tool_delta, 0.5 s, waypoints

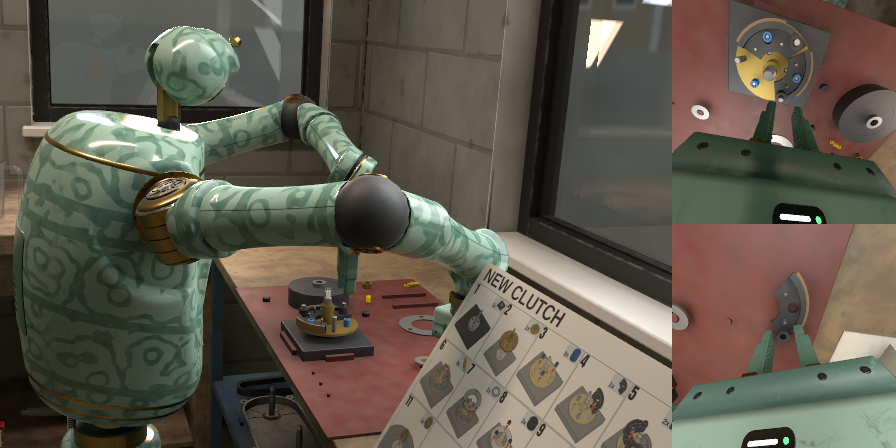R 223 538 1163, 0 100 0, 64 0 -77, 28. L 42 465 1427, 0 100 0, -33 0 94, 23. Base. Camera 571, 1 24 97, 100 -5 0

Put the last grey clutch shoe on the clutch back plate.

R500500500500500500479 L462554504500501579503 B500500501
